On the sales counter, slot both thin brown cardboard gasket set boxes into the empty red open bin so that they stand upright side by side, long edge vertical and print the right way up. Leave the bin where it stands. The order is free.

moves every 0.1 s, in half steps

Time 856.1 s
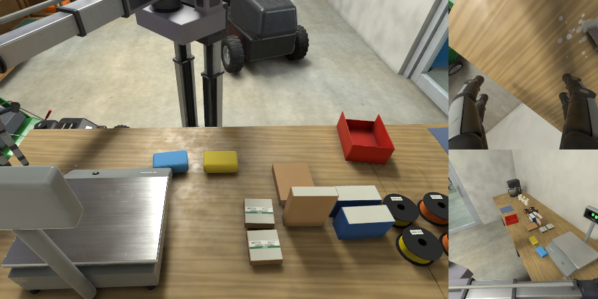C545 R345646384500600500574500432126t518426647i518574647m482574647r482426647e355584408

hold
R509500501497500498500t500502501i500496501m500496501r500504501
R522500499490500494500t500509503i500487504m500487504r500513504
R546496497479500488500t500503501i500496502m500496502r500504502
R573490494467500481500t500508502i500488503m500488503r500512503
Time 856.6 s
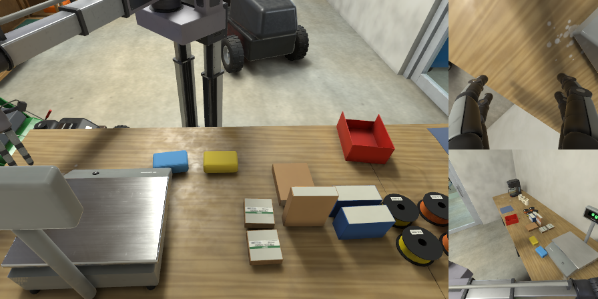C545 R352645383506599489573488433119t518432649i518566649m482566649r482434649e357584411

R594480494457500475500t500498499i500501499m500501499r500499499
R601468494454502471500t500504501i500492501m500492501r500508501
R606458493453506470500t500494497i500510496m500510496r500490496
R610446490453508470500t500495498
R609438492454510468500
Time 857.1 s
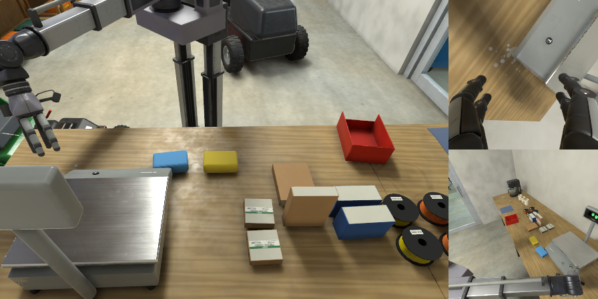C545 R381635380529582450562444444125t518429647i518570647m482570647r482430647e370584432

R609430492455510467500i500504499m500504499r500496499
R606426490459510467500
R606422490462512466500
R607418491463512464500
R607418491466512464500
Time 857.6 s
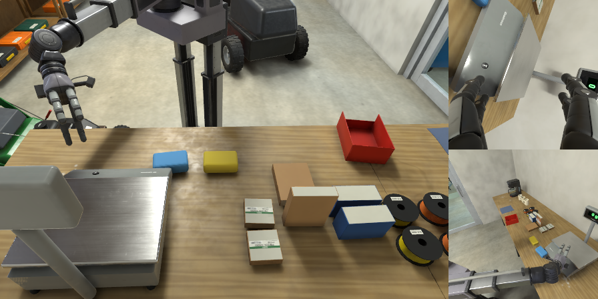C545 R409614377542548423534413464126t518428647i518572647m482572647r482428647e388584448

R607420488470512464500
R607422488473514463500
R609424487477514461500
R611428488480512458500
R616432487484512456500
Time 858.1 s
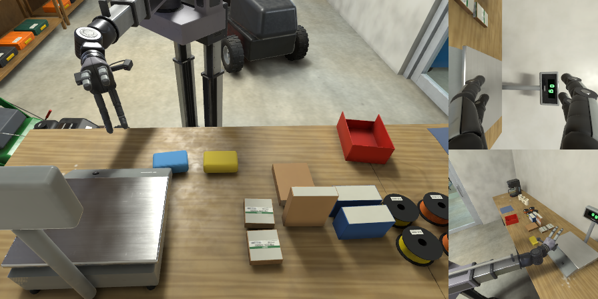C545 R438594374543516411498402481126t518428647i518572647m482572647r482428647e412584454

R622438486488514453500
R624448487493514452500
R629458485497512450500
R629472485503512451500
R627484484509512452500
